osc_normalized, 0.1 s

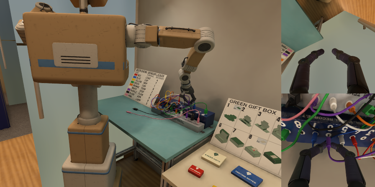R 258 -619 970, 38 -33 -86, 68 74 2, 6, tips 0 -10 146, 0 12 147. L 342 199 1130, 33 10 -94, -27 96 1, 20, tips 0 18 146, 0 -18 147. Base. Camera -833 -297 1352, 96 2 -29, 3 -100 3

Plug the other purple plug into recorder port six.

[-0.008, -0.001, -0.011, 0.000, 0.000, 0.000, 1.00, 0.000, 0.000, 0.000, 0.000, 0.000, 0.000, 0.000, 0.000, 0.000, 0.000, 0.000, 0.000, 0.67, 0.000, 0.000, 0.000, 0.000, 0.000, 0.000, 0.000, 0.000, 0.000]
